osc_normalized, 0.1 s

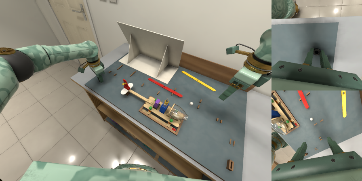R 423 -333 191, 0 -1 -100, 68 -73 0, 69. L 601 282 24, 0 0 -100, 71 70 0, 22. Base. Camera 142 7 513, 62 6 -78, 9 -100 0

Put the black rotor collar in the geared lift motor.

[0.000, 0.000, 0.000, 0.000, 0.000, 0.000, -0.26, -0.001, 0.001, 0.012, 0.000, 0.000, 0.000, 1.00, 0.000, 0.000, 0.000]
